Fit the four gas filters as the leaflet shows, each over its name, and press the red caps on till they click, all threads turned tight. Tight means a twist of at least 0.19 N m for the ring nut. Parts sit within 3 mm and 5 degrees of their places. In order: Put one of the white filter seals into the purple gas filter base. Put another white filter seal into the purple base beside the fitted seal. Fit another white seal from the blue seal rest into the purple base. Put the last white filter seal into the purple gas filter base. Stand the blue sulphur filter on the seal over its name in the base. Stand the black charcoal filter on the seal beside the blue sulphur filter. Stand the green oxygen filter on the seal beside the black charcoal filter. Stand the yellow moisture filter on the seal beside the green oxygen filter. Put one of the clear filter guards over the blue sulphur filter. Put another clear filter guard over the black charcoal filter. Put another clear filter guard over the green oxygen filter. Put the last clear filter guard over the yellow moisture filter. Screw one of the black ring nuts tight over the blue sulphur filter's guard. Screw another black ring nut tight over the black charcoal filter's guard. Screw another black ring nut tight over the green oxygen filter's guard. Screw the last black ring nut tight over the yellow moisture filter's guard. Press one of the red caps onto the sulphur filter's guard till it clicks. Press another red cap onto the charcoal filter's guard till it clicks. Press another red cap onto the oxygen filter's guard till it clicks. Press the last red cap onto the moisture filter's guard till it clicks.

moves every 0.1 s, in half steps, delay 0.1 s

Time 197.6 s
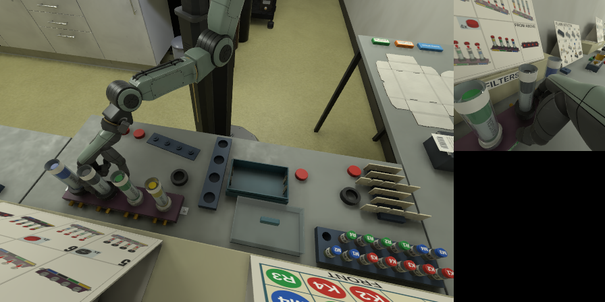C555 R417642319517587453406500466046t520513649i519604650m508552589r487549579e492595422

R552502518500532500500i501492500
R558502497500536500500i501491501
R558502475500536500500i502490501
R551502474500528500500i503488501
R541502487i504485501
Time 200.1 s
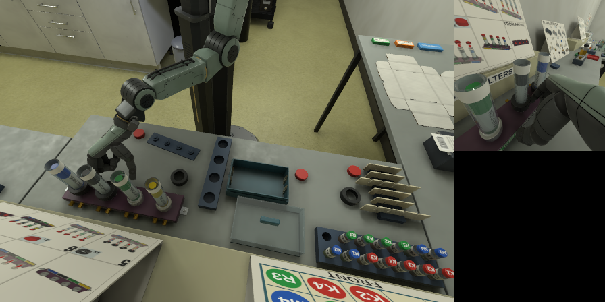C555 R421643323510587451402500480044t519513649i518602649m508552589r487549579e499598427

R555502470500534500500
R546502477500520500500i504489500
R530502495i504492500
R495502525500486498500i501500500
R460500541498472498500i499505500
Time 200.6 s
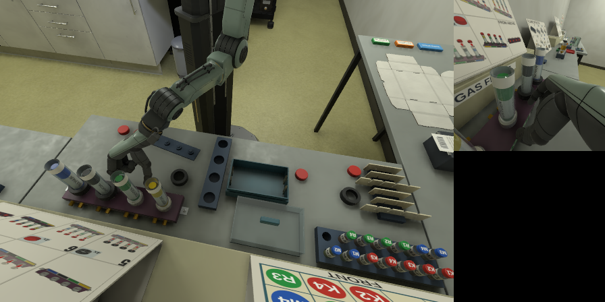C555 R432643321500587451400500499039t519513649i521592650m508552589r487549579e506599428

R440498543498468500500i498507500
R429498514500466500500
R423500477500466500500
R444500446500472500500
R478500434500480500500
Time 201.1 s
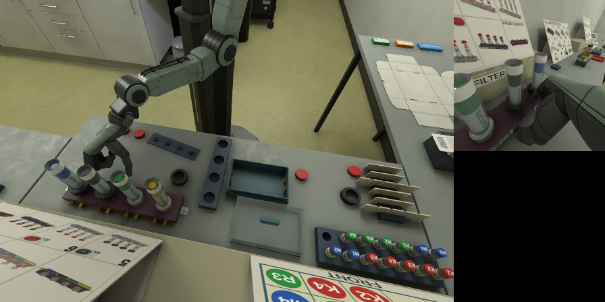C555 R415643324515586452405500469042t519513649i520598650m508552589r487549579e496597427

R509496453500488502500
R526498485
R528500517500506500500
R522500536500516500500
R534502534500524500500i500494500
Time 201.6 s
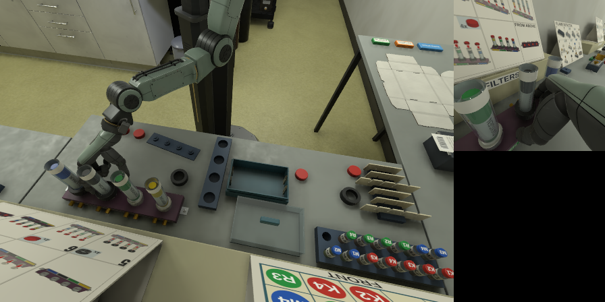C555 R417643319517587453406500466045t519513649i519604650m508552589r487549579e492595422

R551502522500532500500i500492500
R557502502500536500500i501491500
R556504478502536500500i502490500
R551502472500530500500i503490500
R541502485i503489500
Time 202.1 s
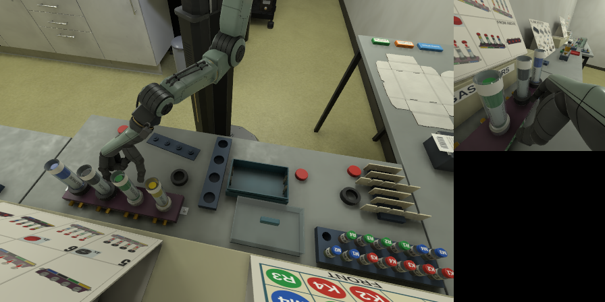C555 R428643323501587451400499498044t519513649i518602649m508552589r487549579e503599427

R517502506500496498500
R481502530500482498500i500501500
R451498544500470498500i500505501
R435498534500466500500
R423500499498466500500i499503500
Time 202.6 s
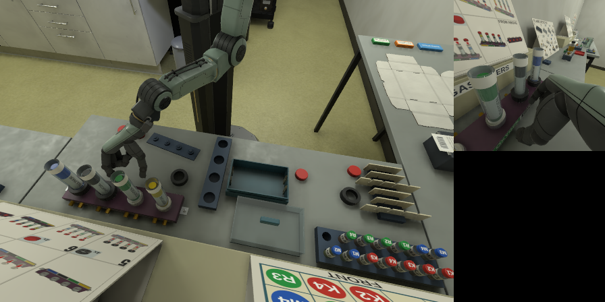C555 R425643327508587451401500485042t519513649i520596650m508552589r487549579e504600431

R428500466500468500500
R457498440500474500500
R493498438500482500500i500501500
R518498464500492502500
R528498497500500502500
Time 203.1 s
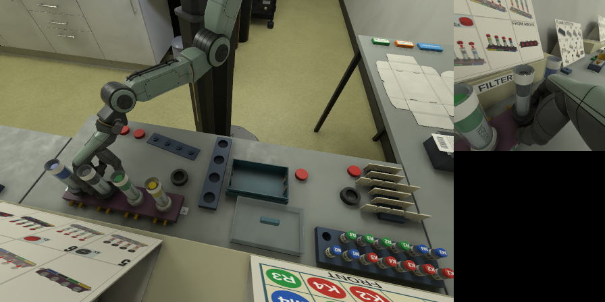C555 R414643317519586454407500462043t520513649i519598650m508552589r487549579e490594421

R523500528500510500500
R524502537500518500500
R540504532500528500500i501493500
R554504514500534500500i501492500
R557502491500536500500i502490500
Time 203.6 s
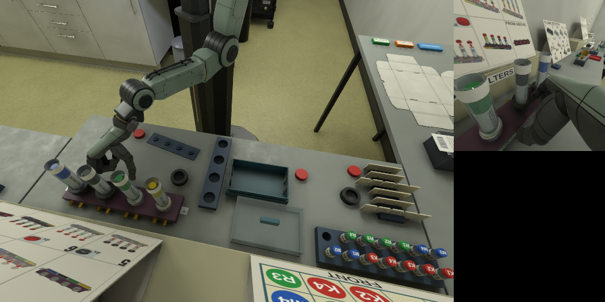C555 R421643323510587451402500479046t519513649i518604649m508552589r487549579e498598427

R555502472500536500500i502490501
R548502476500524500500i503489501
R535502492i503489501
R502504518500488498500i502498500
R466500538500476498500i500504500
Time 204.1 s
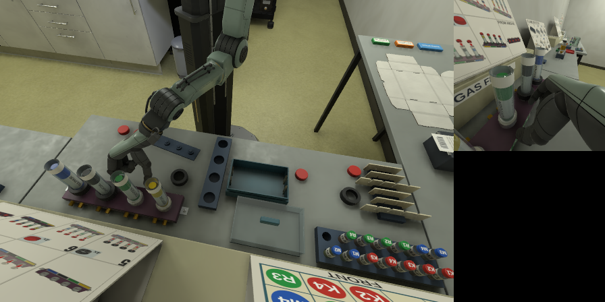C555 R432644321500587450400499500040t520513649i520593650m508552589r487549579e506599428

R443496545500468498500
R430498520500466498500i499504500
R420500485500466500500
R440500452500470502500
R474500432500478502500
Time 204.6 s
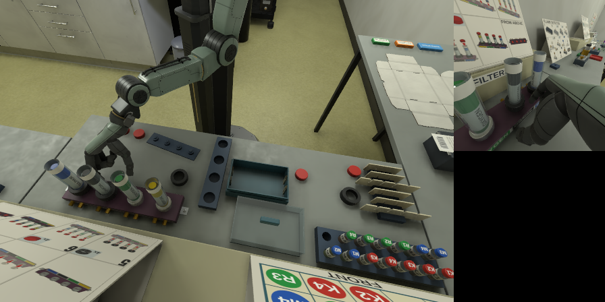C555 R415643325515587452404500470042t519513649i520598650m508552589r487549579e497598428

R504498447500486500500
R524498479
R527500511500504500500
R522500534500512502500
R514502531500512500500
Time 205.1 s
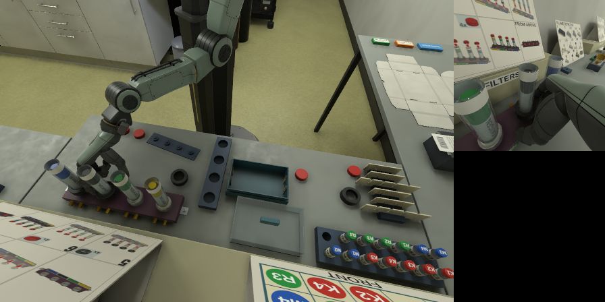C555 R417643319518587453406500465045t519513649i519603650m508552589r487549579e491594422

R510502515i500493500
hold
Ri501493500
R504502498500500500500i501492500
R521502504500510500500
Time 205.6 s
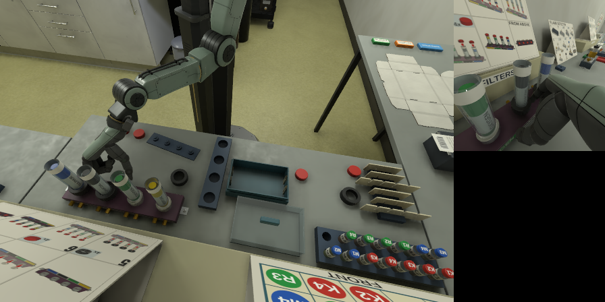C555 R417643322516587452405500469044t519513649i519601650m508552589r487549579e495597425

R543502509500526500500i502492500
R556502500500534500500
R558502481502534500500i503491500
R555502470500532500500
R542500479498516500500i504490500
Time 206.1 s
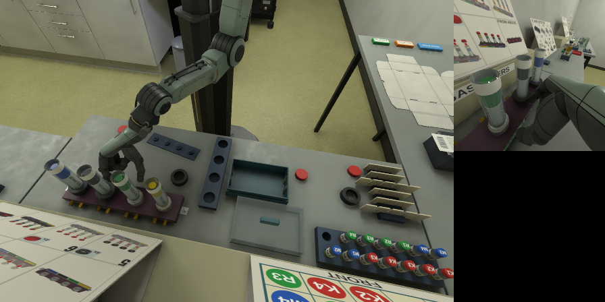C555 R427643323502587451400500496042t519513649i518598650m508552589r487549579e503599428

R523502505500500500500i502497500
R487502532500484498500i500503500
R455500543500472498500i499506500
R438496535498468500500i498506500
R426500504498466500500i499504500
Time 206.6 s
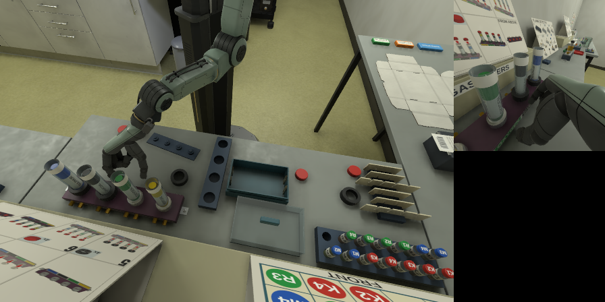C555 R426644327507587451401500487041t519513649i520596650m508552589r487549579e505600431

R424500472500466500500
R451498445500472500500
R485498435500482502500
R513498458500490502500
R527498491500498500500
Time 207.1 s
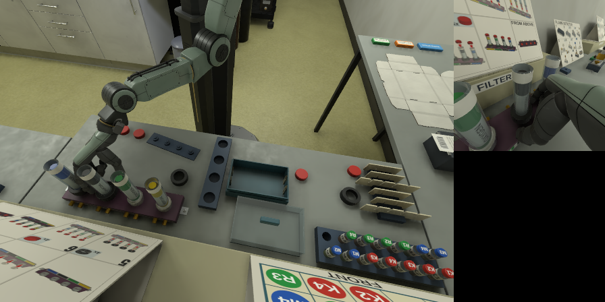C555 R413644317519586453407500463043t520513649i520598650m508552589r487549579e490594421

R525500521500508500500
R522502538500516500500
R538504534500526500500i500494500
R554502518502534500500i500493500
R558502495502536500500i501491501
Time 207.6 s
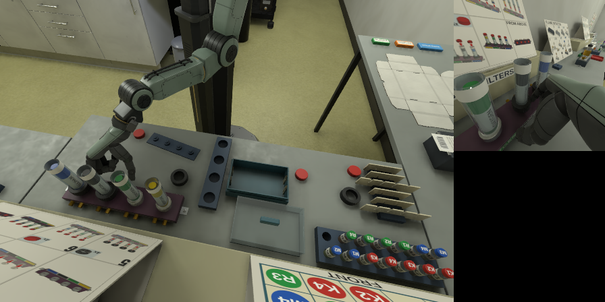C555 R420644323511587451403500477046t519513649i518604649m508552589r487549579e497598426

R556504476500536500500i502490501
R547504474500526500500i503489501
R539502490498510498500i504486501
R511504511500492498500
R474502533500478498500i500502500
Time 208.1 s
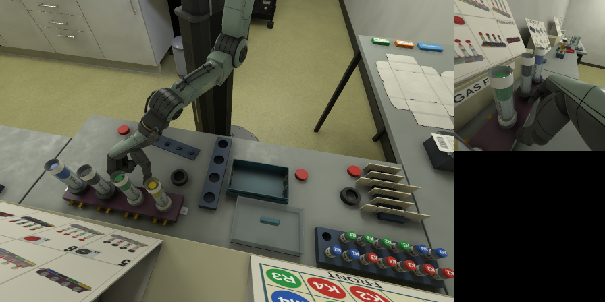C555 R432644321500587450400500500040t519513649i520593650m508552589r487549579e506599427

R447498544500468498500i499506499
R432498526498466500500
R420500491498466500500i499503500
R433500459500468500500
R466498435500476502500
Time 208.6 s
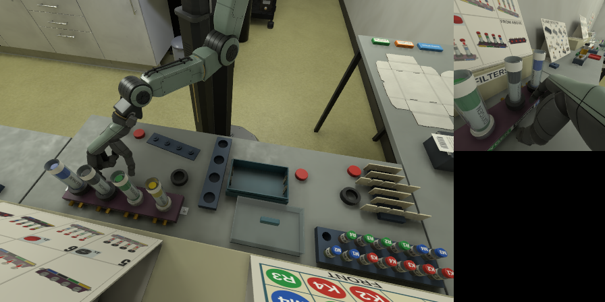C555 R416644325515586452404500471043t519513649i519599650m508552589r487549579e498598428

R499498442500486502500
R521498471
R527500505500502500500
R522500532500510500500
R529502539500520500500
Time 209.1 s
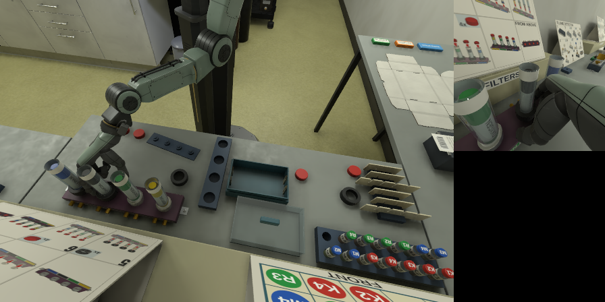C555 R416644318518587453407500464045t520513649i519603650m508552589r487549579e491594421

R546502529500528500500i501494500
R555502508502534500500i501492500
R555502486502536500500i502491500
R553502472500534500500i503489500
R539500471498522500500i504486500
